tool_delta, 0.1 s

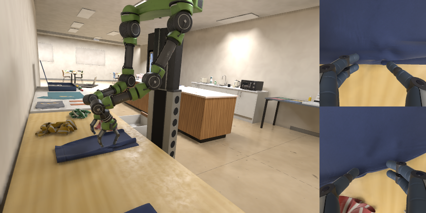R -390 455 1168, -4 100 -3, -84 -5 -54, 57, tips 0 -38 145, 12 36 146, -12 36 147. L -277 456 984, -4 100 -2, 85 4 53, 57, tips 0 38 145, 12 -36 147, -12 -36 146. Base. Camera 1309, 2 21 98, 100 -7 0

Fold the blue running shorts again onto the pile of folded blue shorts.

R501499517505500500501t500501500i500500500m500500500 L505501517496500500501t500500500i500500500m500500500 B500500500
